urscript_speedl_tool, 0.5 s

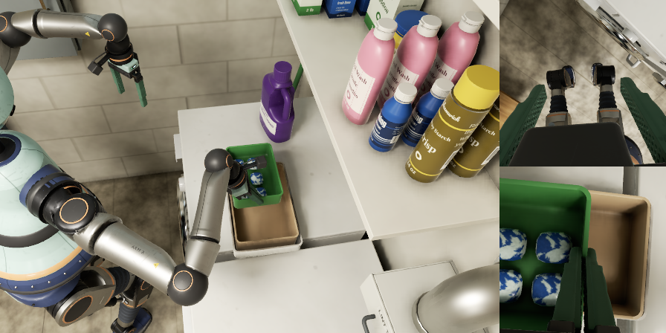R 65 951 567, 48 87 9, 16 1 -99, 2. L -311 819 831, 0 100 0, 82 0 -57, 80. Camera 1093, 3 81 58, 100 -4 0

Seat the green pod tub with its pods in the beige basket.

speedl(in_tool([0.021, 0.107, 0.013, -0.02, 0.01, 0.05]), a=5) # right
rq_move(254) # right
speedl(in_tool([0.000, 0.000, 0.000, 0.00, 0.00, 0.00]), a=5) # left
rq_move(0) # left
